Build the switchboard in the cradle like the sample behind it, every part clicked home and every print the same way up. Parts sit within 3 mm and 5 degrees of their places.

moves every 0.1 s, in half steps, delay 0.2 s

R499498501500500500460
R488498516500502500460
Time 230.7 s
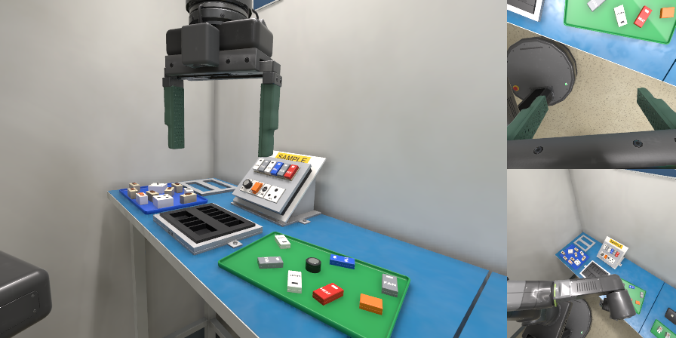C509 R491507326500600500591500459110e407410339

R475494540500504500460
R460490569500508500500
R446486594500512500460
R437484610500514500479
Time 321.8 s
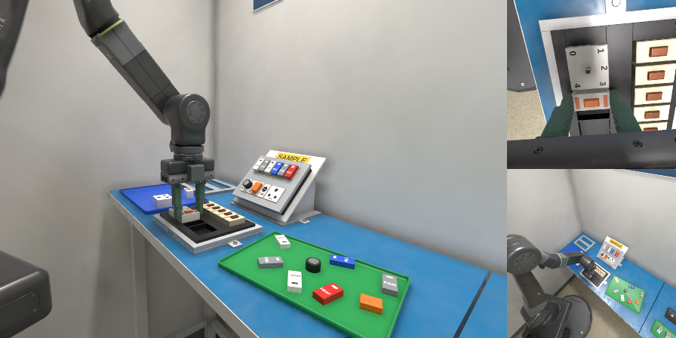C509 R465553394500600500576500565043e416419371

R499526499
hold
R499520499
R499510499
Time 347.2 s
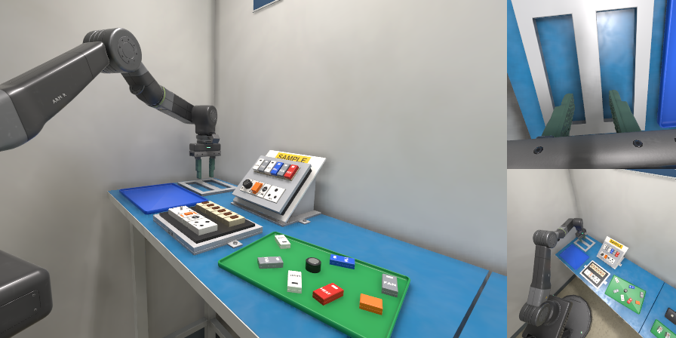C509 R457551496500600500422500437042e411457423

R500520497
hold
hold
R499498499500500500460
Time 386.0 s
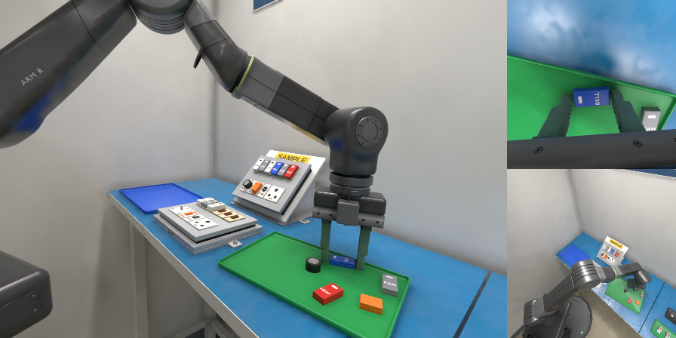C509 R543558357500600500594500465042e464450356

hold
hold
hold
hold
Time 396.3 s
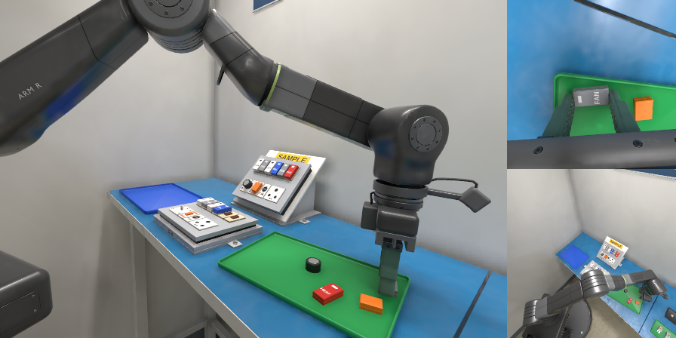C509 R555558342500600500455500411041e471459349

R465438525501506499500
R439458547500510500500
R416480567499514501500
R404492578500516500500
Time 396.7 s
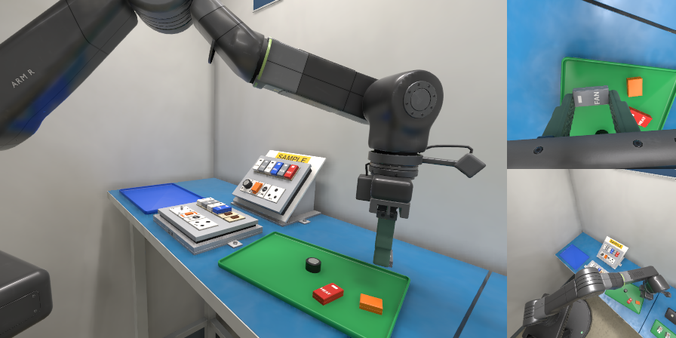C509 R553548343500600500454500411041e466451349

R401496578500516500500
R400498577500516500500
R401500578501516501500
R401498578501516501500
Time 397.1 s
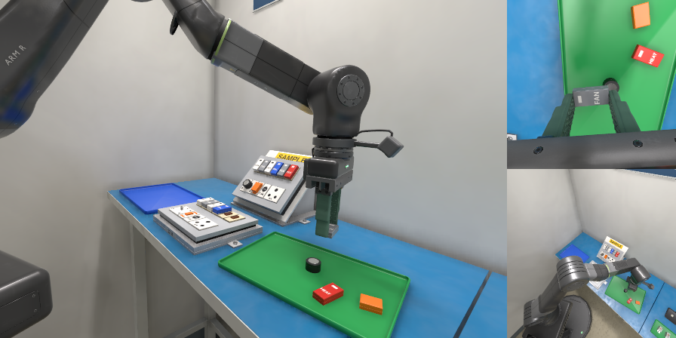C509 R532544360501600500444500417041e452437357

R401498578500516500500
R398498578500516500500
R400498577501516501500
R411502570501516501500
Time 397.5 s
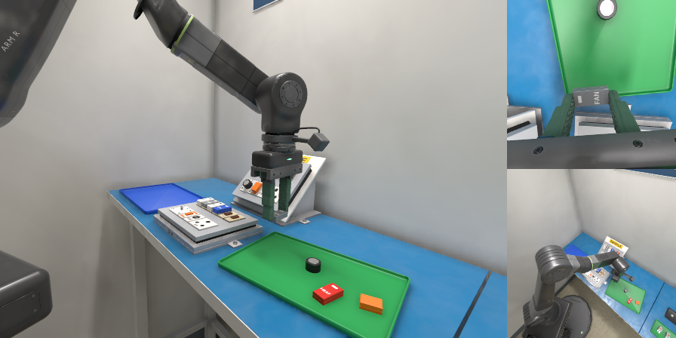C509 R511544377501600500434500425041e439428364

R423508560501516501500
R442514544500512500500
R463514529500506500500
R481510512
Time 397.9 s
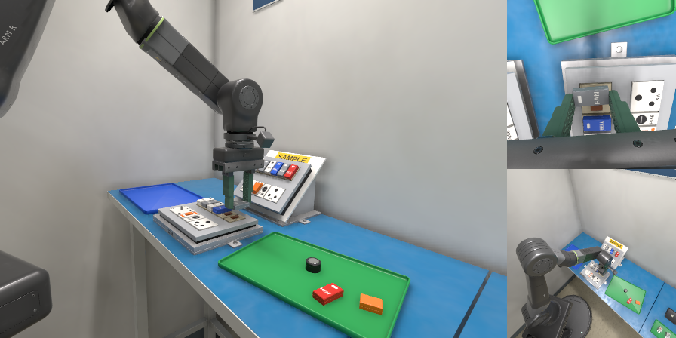C509 R494544391500600500426500432041e428424370

hold
hold
hold
R500506500
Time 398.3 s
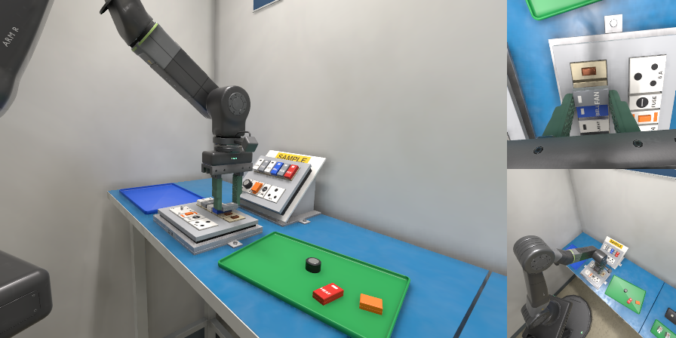C509 R487547397500600500424500435041e426423372

R500512500
R499512499
R497508497
R499510499
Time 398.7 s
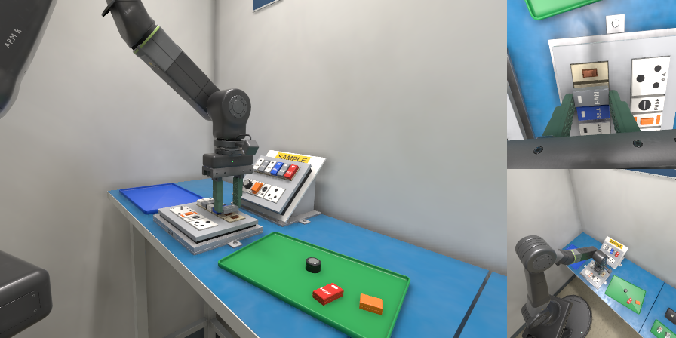C509 R488549397500600500424500435041e427424373

R497512500
R499516499
R499518499
R499524499
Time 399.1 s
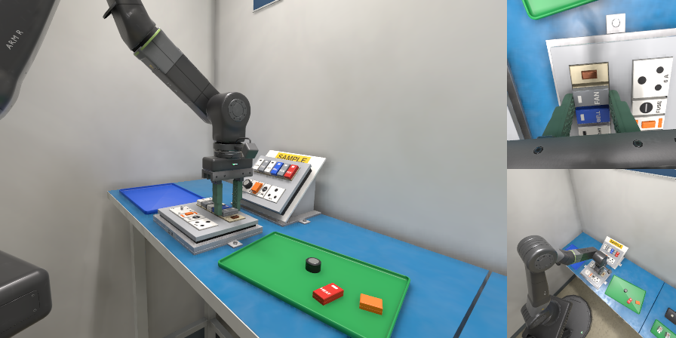C509 R488550397500600500424500435041e428425373

R499528499
hold
R499524499
R499516499
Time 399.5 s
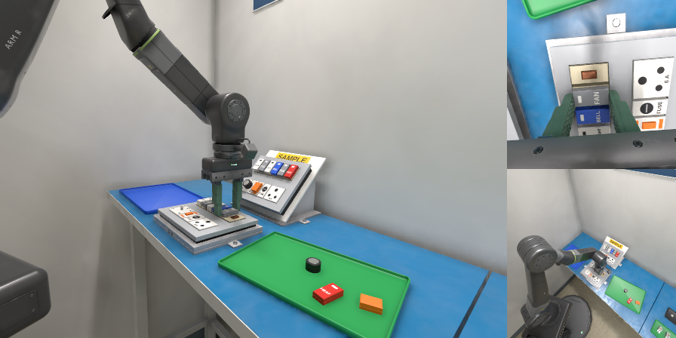C509 R488551397501600500424501435041e428425374

R499506499
R499500499
R499496499
R499494499
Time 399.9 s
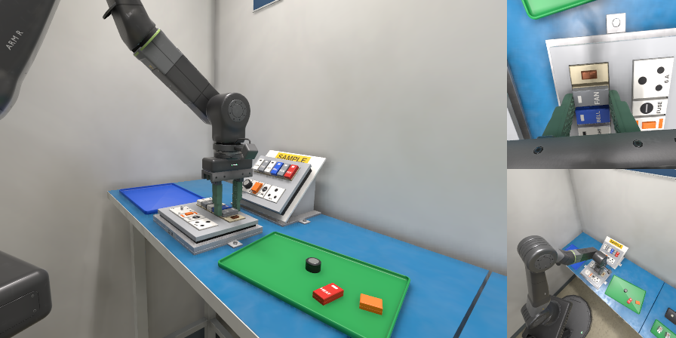C509 R488551397500600500424500435041e428425373

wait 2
R499506499
R499512499
R499506499
R499500499500500500510
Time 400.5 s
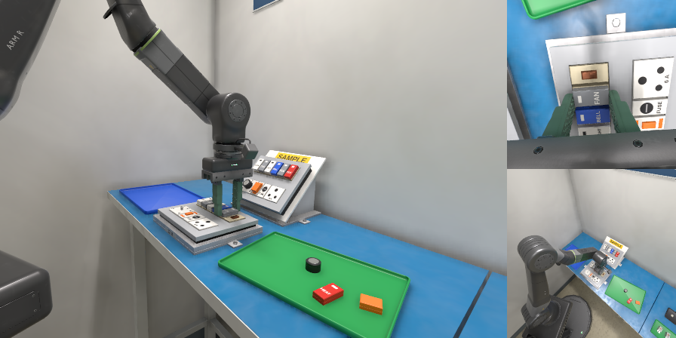C509 R488551397500600500424500435041e428425373

R499498499500500500509
hold
hold
hold
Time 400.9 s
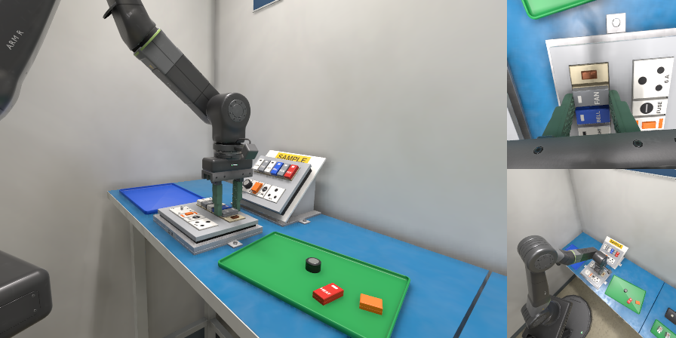C509 R488551397500600500424500435041e428425373

hold
hold
hold
R499496499
R501478493
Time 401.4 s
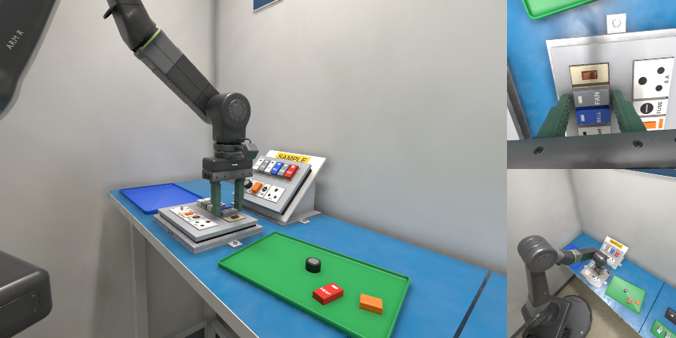C509 R488551397500600500424500435050e428425373

R507462483
R532468449500502500500
R557482414500504500500
R572494395500506500500
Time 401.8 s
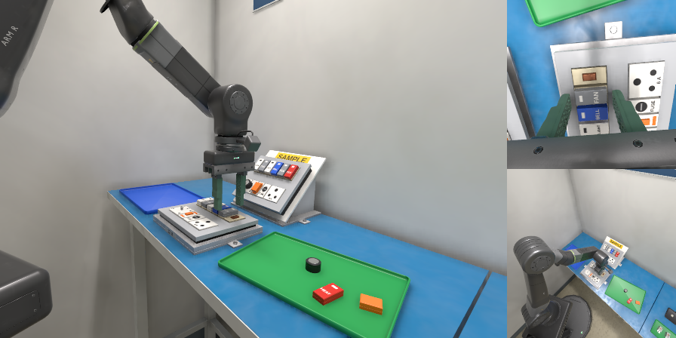C509 R489546394500600500424500435050e426423371

R574498389500506500500
R574498389500506500500
R574498389499506499500
R574498389499506499500
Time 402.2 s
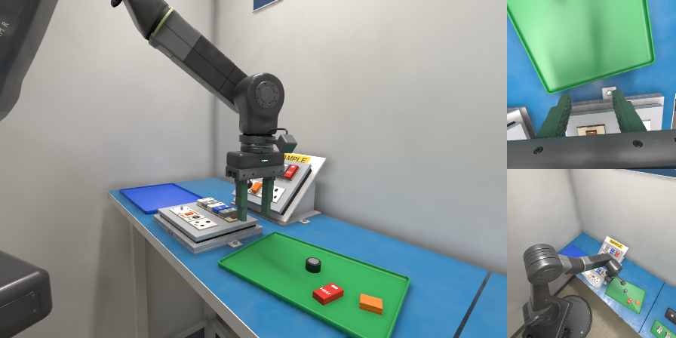C509 R505545371500600501421500439050e434425362

R573500391499504499500
R568508397499504499500
R559518410499506499500
R543522434
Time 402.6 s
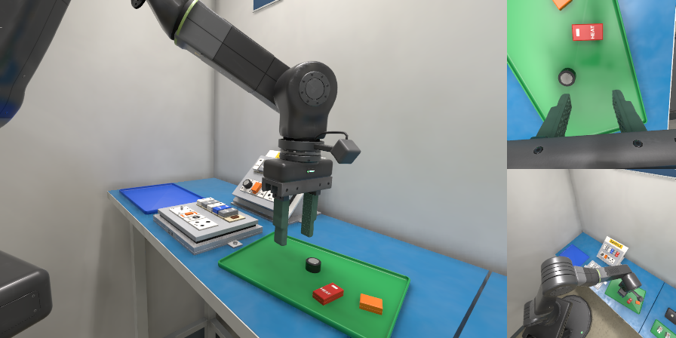C509 R519545350500600500419500441050e445430351

R529520459500502500500
R512512481
hold
hold
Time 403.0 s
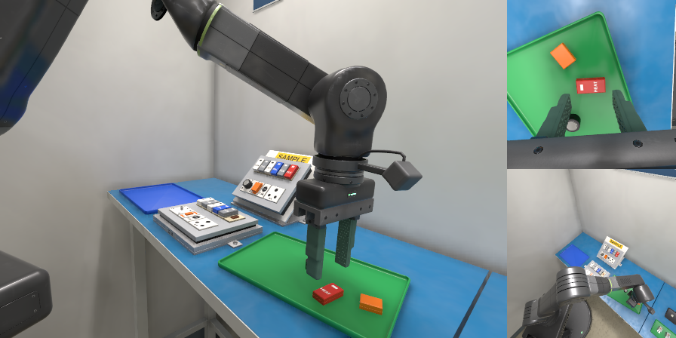C509 R530549335499600500417500444050e454437345

hold
R499512501499504499500
R499526501499506499500
R497534500
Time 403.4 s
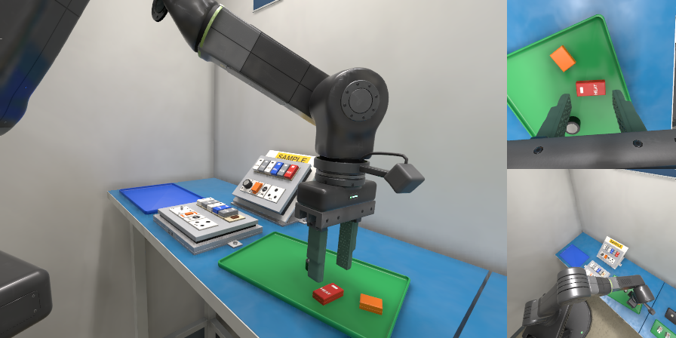C509 R530550335500600500417500444050e455438344

R497532500
R499524499501500499500
R497514500
R497506500
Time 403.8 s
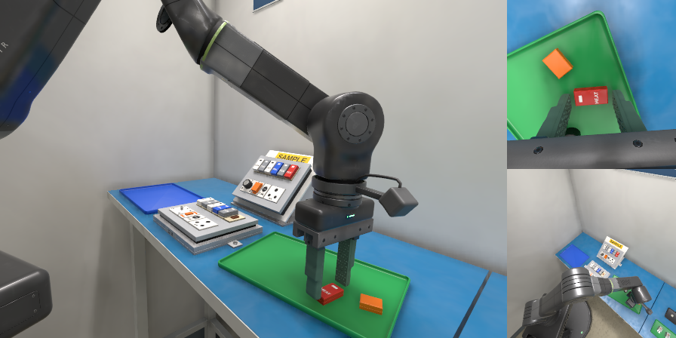C509 R530556335500600499416500446050e457440345

hold
R500498500
R500496500500500500460
R499498499500500500460
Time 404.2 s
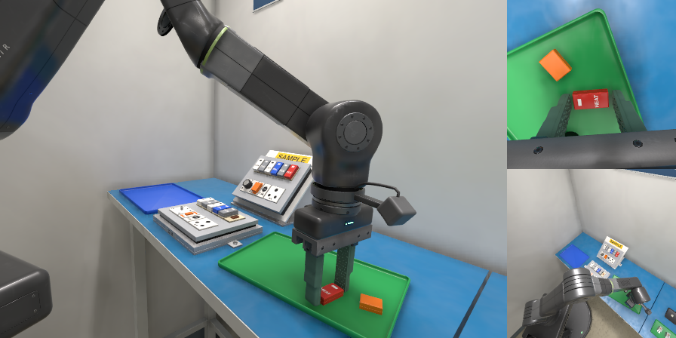C509 R530558335500600500416500446050e458441345

R497498500500500500460
hold
R497498500500500500490
R499498499500500500490
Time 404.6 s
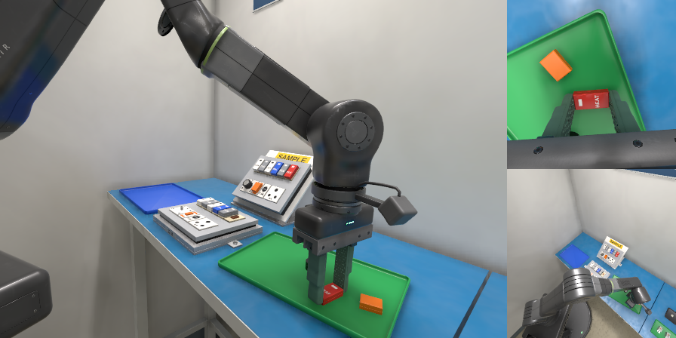C509 R530558335500600500416500446041e458441345

R499498499500500500490
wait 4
R499470501
R496440504
R483428522
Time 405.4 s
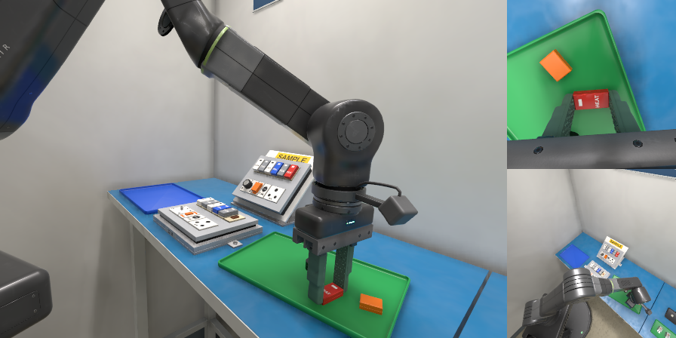C509 R530558335500600500416500446041e458441345

R467438543500498500500
R446462575500494500500
R431484599500492500500
R423496611500492500500
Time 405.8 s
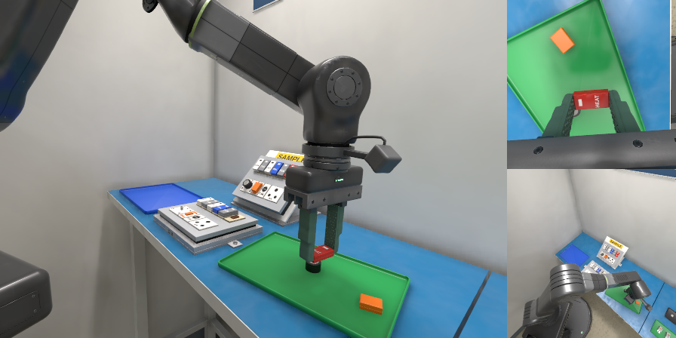C509 R526544341501600500416500445041e451434347

R422498612501492501500
R422500612501494501500
R423500611500494500500
R427502603500492500500
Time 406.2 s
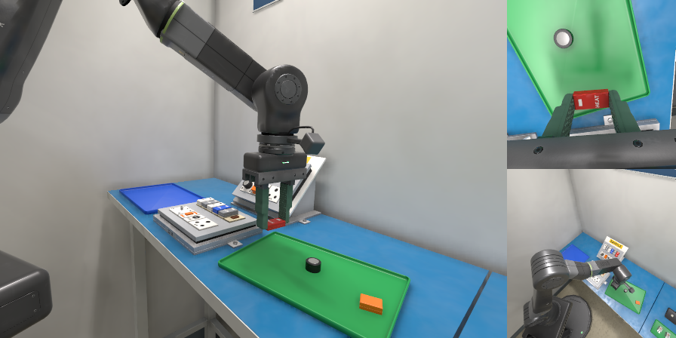C509 R512543362500600500419500441041e439427357

R435506592501492501500
R451512567
R470516543501498501500
R484512521
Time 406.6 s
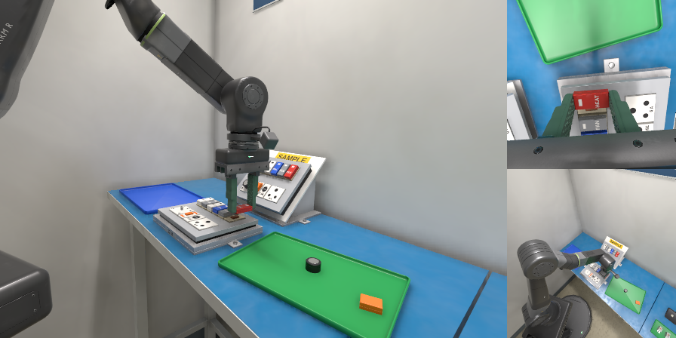C509 R495545387500600499423500436041e430424366

R493504505500498500500
hold
hold
R499504499
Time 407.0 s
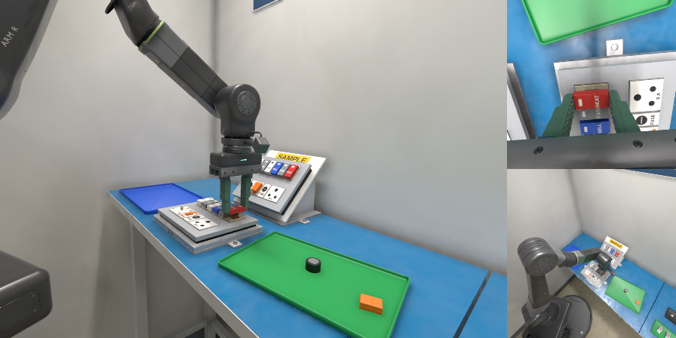C509 R493547391500600500424500435041e429424370

R497512500
R497514500
R499510499
R497508497
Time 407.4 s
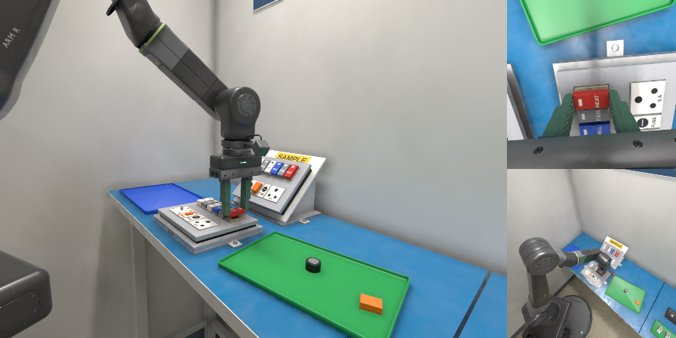C509 R493549391500600500424500435041e430425370

R497510497
R499514499
R499518499
R499522499
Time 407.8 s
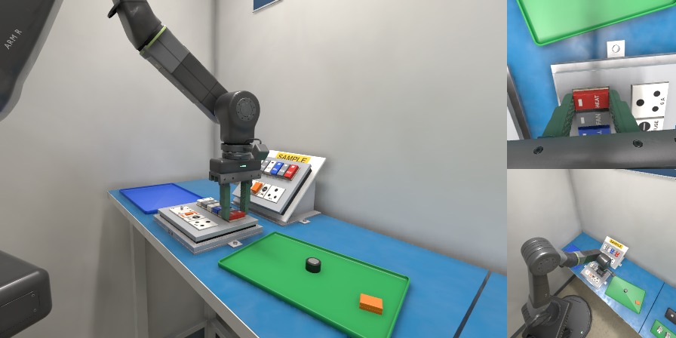C509 R492550391500600500424500435041e431426371

R499526499
R499528499
R499524499
R499514499
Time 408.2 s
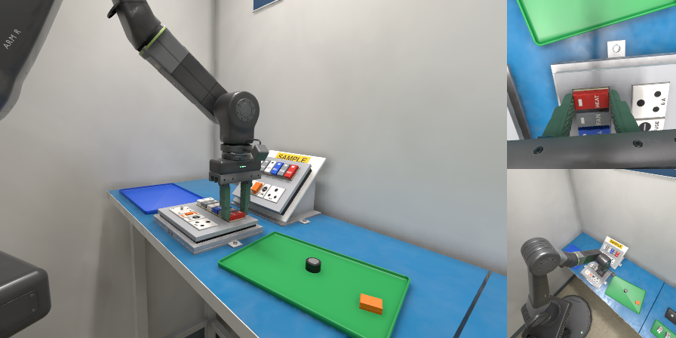C509 R492551391500600500424500435041e431426371

R499506499
R499498499
R499494499
hold
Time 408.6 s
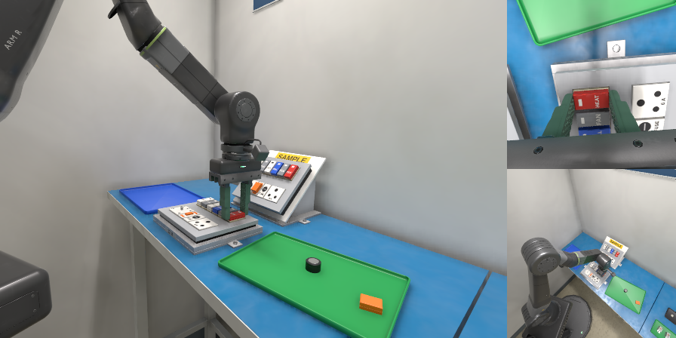C509 R492551391500600500424500435041e431426371

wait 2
R499506499
R499512499
R499506499
R499500499500500500510
